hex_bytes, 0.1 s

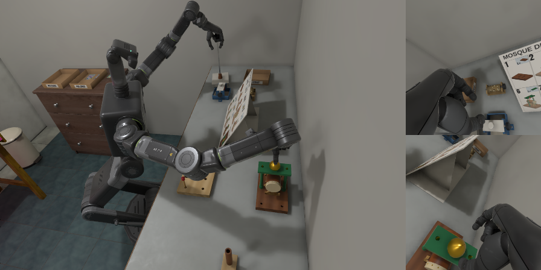R 190 693 651, 0 100 0, 24 0 97, 37, tips 15 11 124, 15 82 125, 7 44 74, -10 40 65, -21 39 60. L 9 542 1338, 0 100 0, -98 0 -20, 16, tips 15 -25 124, 15 -69 126, 6 -43 74, -10 -40 66, -21 -39 60. Base. Camera 925, -8 66 75, 99 12 0

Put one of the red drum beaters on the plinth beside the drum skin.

84180F81C7FF8027C7A338008268008007D8800800800800800800800800800800800800800800800800D5C800800800800800800800800800800800800800800800800800800
